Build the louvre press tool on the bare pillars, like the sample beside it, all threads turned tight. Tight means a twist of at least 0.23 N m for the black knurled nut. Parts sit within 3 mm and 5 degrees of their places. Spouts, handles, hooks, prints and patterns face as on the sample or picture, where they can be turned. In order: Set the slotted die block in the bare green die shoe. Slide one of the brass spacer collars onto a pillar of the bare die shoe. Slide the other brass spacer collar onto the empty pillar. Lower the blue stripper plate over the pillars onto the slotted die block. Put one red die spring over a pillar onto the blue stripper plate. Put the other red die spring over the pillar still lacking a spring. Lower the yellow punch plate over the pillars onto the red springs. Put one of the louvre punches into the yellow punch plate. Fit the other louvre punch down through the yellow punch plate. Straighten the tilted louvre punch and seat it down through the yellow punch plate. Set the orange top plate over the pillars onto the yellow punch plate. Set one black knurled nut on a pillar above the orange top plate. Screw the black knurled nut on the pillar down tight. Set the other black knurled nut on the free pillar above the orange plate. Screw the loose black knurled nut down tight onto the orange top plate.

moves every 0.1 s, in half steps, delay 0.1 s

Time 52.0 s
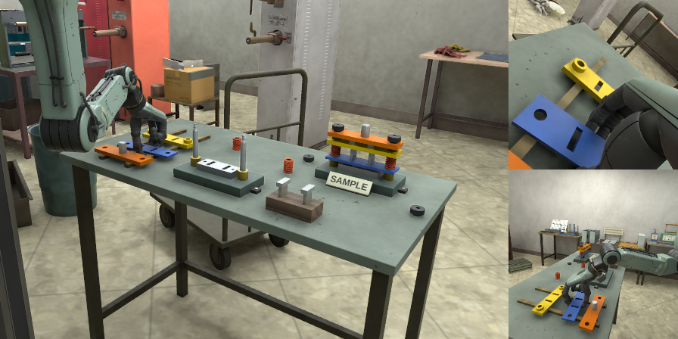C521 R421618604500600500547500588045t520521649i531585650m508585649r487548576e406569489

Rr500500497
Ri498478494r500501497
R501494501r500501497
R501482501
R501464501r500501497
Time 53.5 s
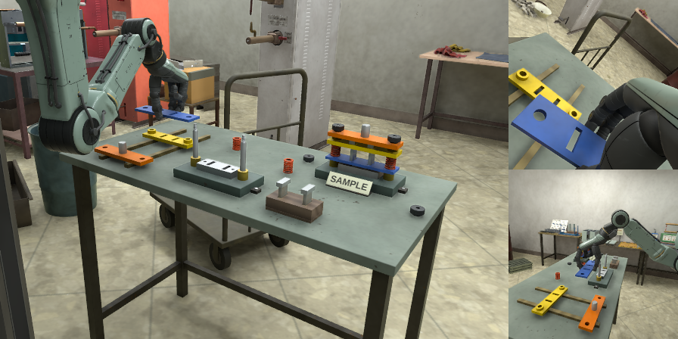C521 R442583587500600501551500586044t520522649i531585650m508585650r487551567e407569488

R576466435
R578472434499504499500
R579480432
R578488434499502499500
R573496438499504499500
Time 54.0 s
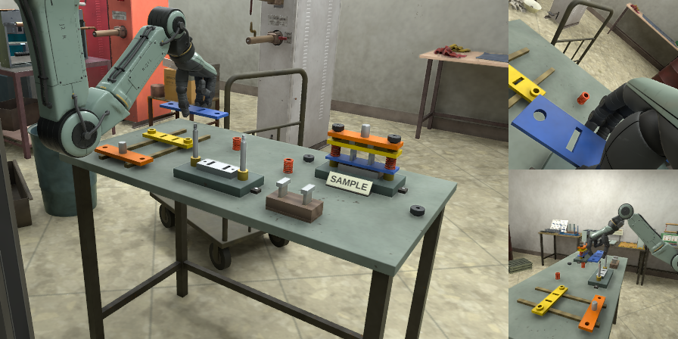C521 R465576566500600501553499585044t520522649i531585650m508585650r487551567e408569485

R565502446
R553506454
R540506467499502499500
R527506477
R514504486
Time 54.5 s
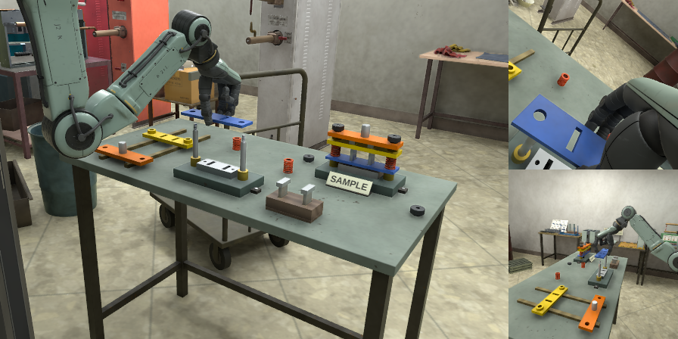C521 R478578556500600501555499584044t519522649i531585650m508585650r487551567e408569485

R506498494
hold
hold
hold
R499504499500502500500
R499514499499502501500
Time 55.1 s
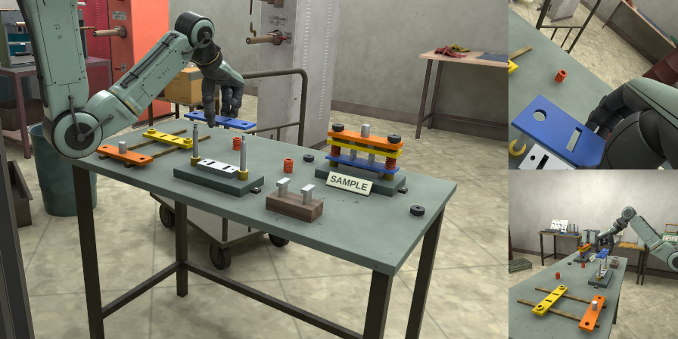C521 R480579554501600500555500584044t519522649i531585650m508585650r487551567e409569485

R497516500
R500514500
R500514500
R500514500
R500512500
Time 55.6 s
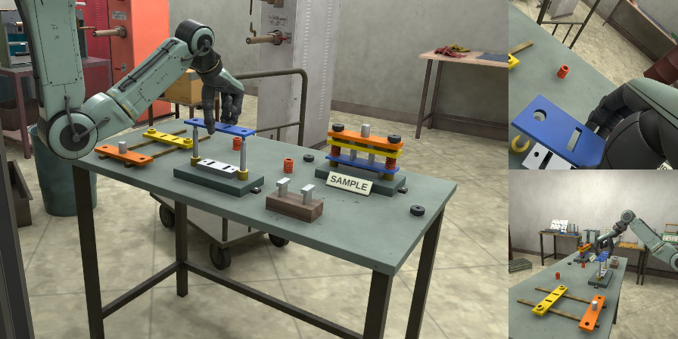C521 R480584554500600499556501583044t519522649i531585650m508585650r487551567e406569484

R499514499
R499514499
R500514500
R500512500
R500510500
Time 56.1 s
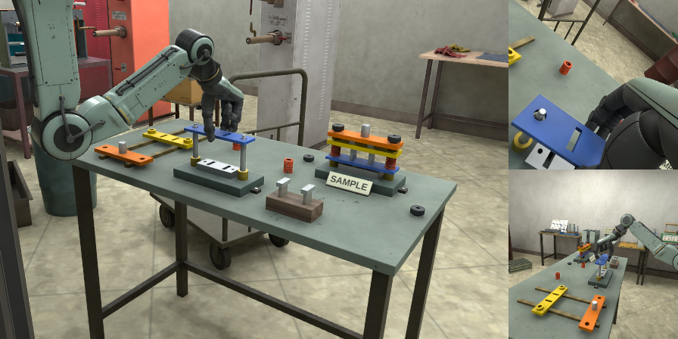C521 R480589554500600499556501583044t519522649i531585650m508585650r487551567e404569482

R499504499
hold
R500496500
hold
R500498500
R500508500
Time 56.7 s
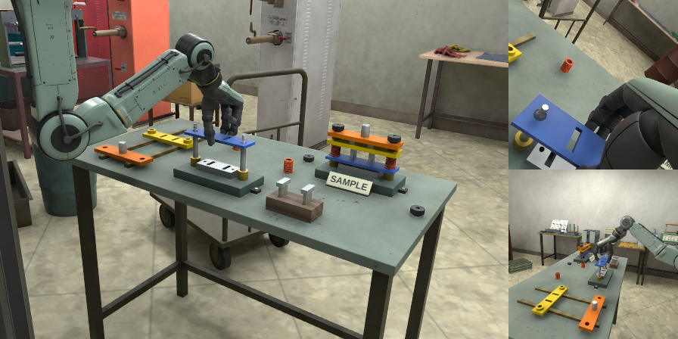C521 R480591554500600499556501583044t519522649i531585650m508585650r487551567e403569481

R499522499
R499532499
R500536500
R500534500
R499534499t505544486r500501500
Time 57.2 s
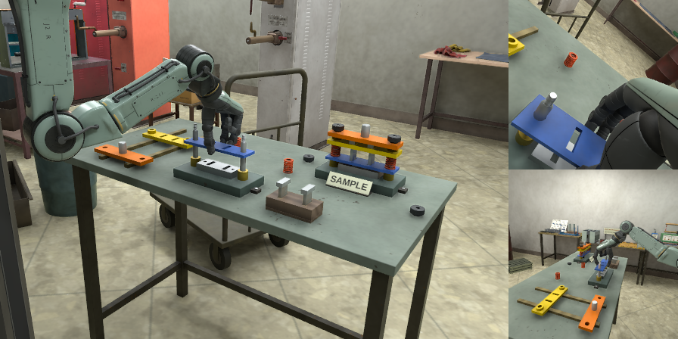C521 R480598554500600499556501583044t519522649i531585650m508585650r487551567e401569480

R499532499
R500528500
R500520500
R500510500
R500502500
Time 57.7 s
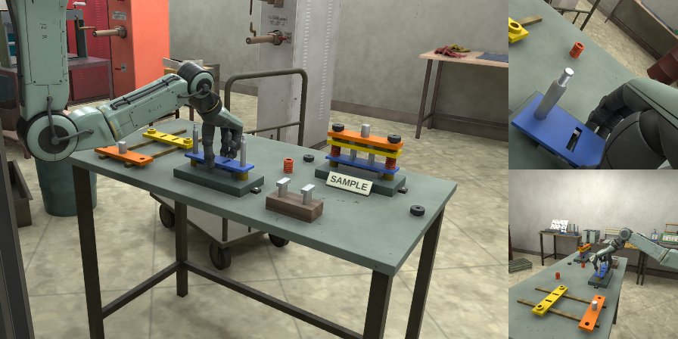C521 R480608554500600499556501583044t520522649i531585650m508585650r487552567e399569478

hold
hold
R500502500t502523496i499489498m499489497
Rt501500500i500499500m500499500
Rt500499500i500501500m500501500
hold
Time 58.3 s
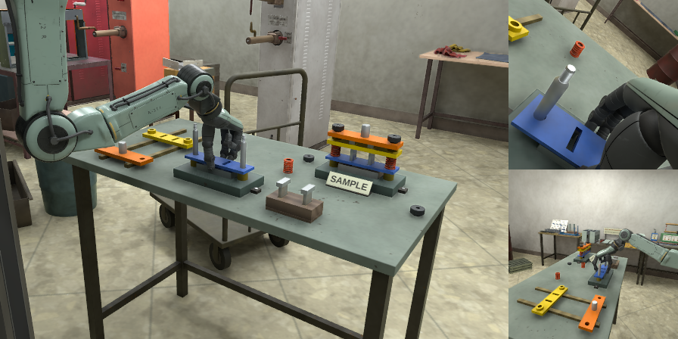C521 R480608554500600500556500583046t520520649i531585650m508585650r487552567e399569478

Rt500501500i500501500m500501500
Rt500500499i500501500m500501500
Rt500496500i500505500m500505500r500500501
Rt500495500i499510500m500509500r500498505
Rt500497500i499507500m500507500r500497508
Rt500501500r500497508
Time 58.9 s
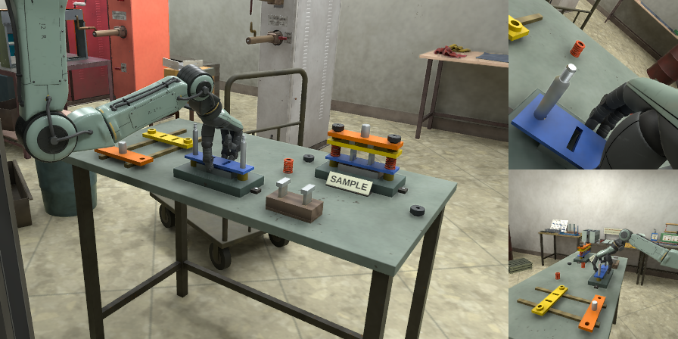C521 R480608554500600499556501583059t520515649i531594650m508593650r487550570e399569478

R500492500r500499507
R500480500
R500458500r500500503
R500432500t499501500
R498420510
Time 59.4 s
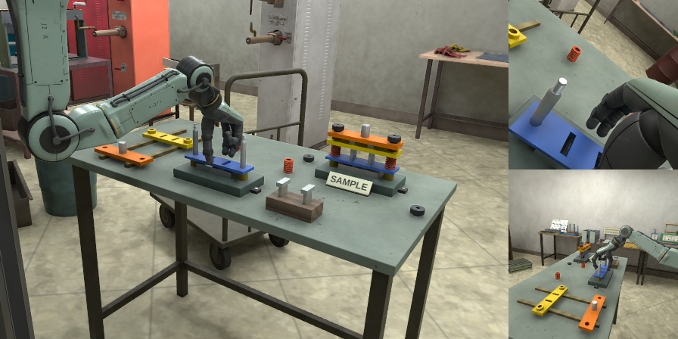C521 R480601554500600500556500583060t520517649i530595650m508595650r487548579e399569479

R495424527
R495448552
R493482585
R495508605
R499518609
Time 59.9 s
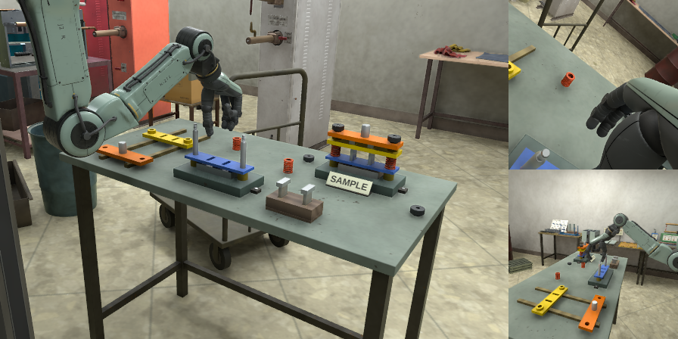C521 R478588569500600499556501583059t519517649i530595650m508595650r487548579e409569487

R505520606
R509522605503500500500
R515524605
R522526604
R529528600
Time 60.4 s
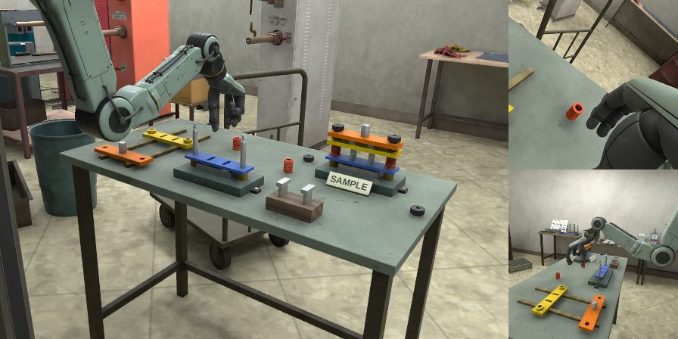C521 R481594599499600499556501583059t519517649i530595650m508595650r487548579e420566503

R533530593
R534526576
R529518553
R519512529
R508506509
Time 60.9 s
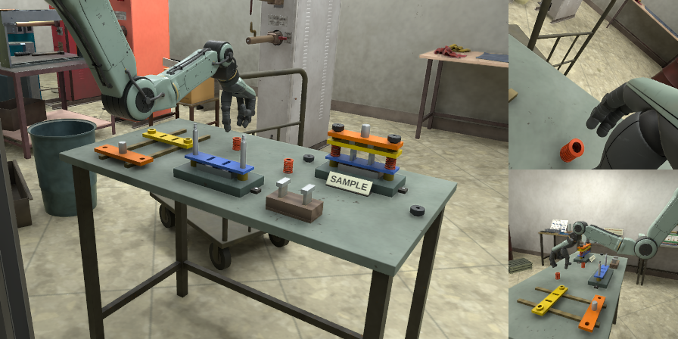C521 R488601620499600499556501583059t519517649i530595650m508595650r487548579e430559521

hold
hold
R501500499
hold
R503500500
hold
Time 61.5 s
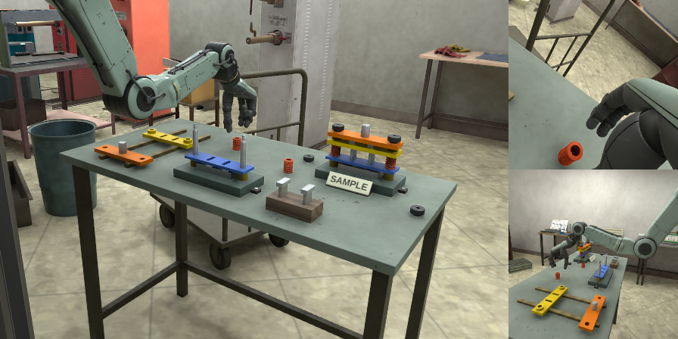C521 R489601620500600500556500583059t519517649i530595650m508595650r487548579e430559521

hold
hold
R501516507t500504500i500497500m500496500
R501532516t500505500i500495500m500495500
R503544514m500495500
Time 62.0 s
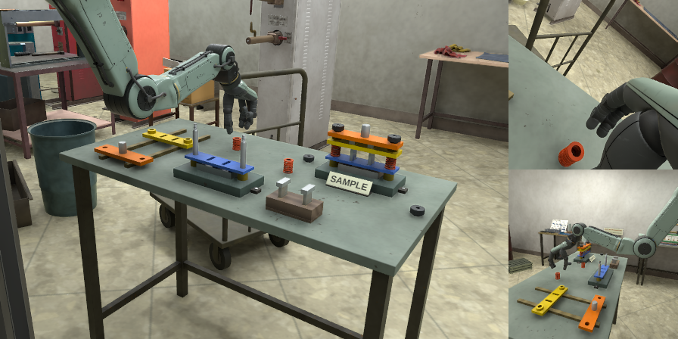C521 R490604621500600500556500583056t519519649i530594650m508593650r487548579e431558522

R501550507t500504500i500495500m500495500
R500542503t500504500i500495500m500496500
R500528500t500504500m500497500
Rt501508499i500496499m500496499r500500499
R499504499t500501500i500499500m500499500r500500501
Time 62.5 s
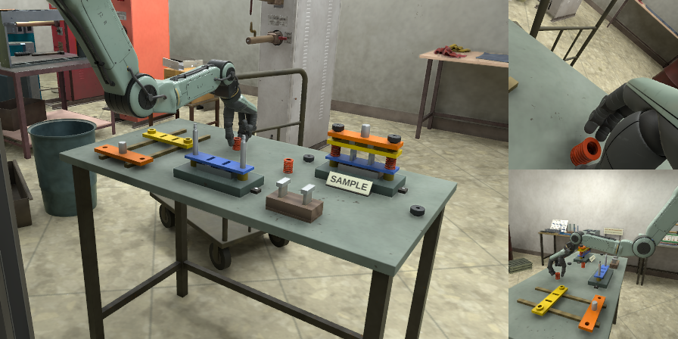C521 R490614623500600500556500583041t520526649i530586650m508586650r487548579e431558523

hold
R500500500r500500501
Rt500499500
hold
Rt500504500i500496500m500496500
Rt500505500i500495500m500495500
Rt500505500i500495500m500495500
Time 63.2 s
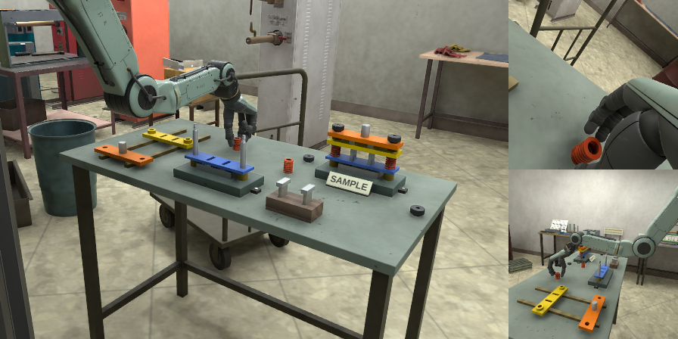C521 R490614623500600500556500583040t520527649i530585650m508585650r487548580e431558523

Rt500505500i500495500m500495500
Rt500504500i500495500m500495500
Rt500504500i500495500m500495500
Rt500499500i500495500m500495500
Ri500495500m500495500
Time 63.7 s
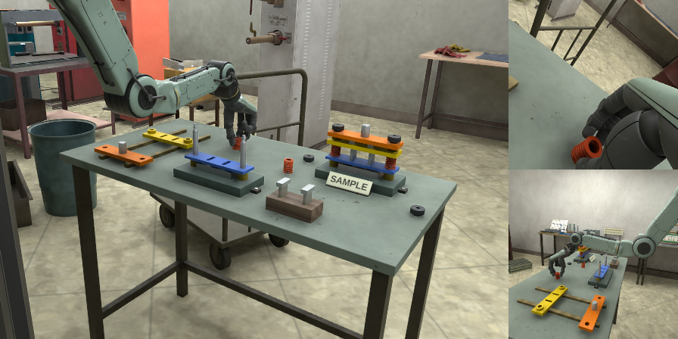C521 R490614623500600500556500583024t520533649i530576650m508576650r487548580e431558523

Ri500494500m500500499
Ri500494500m500501500
Rt500504499i500499499m500498499
Rt500509498i500499498m500495499r500500498
Ri500500499r500500496
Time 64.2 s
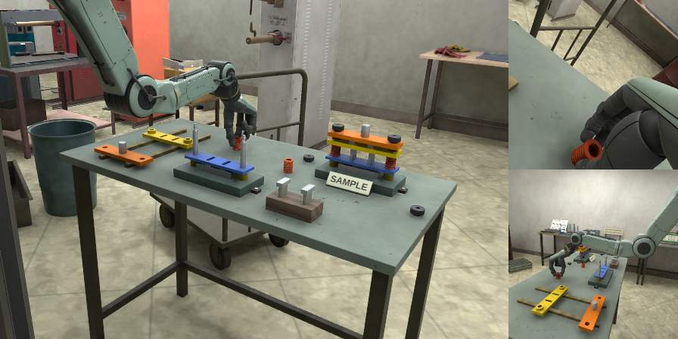C521 R490614623500600500556500583023t520531649i531570650m508575650r487548580e431558523

Ri500498499
R500492500t500508499r500500496
R500480500i499497499m499495498r500500497
R499460496t500508498r500500497
R496438490r500500497
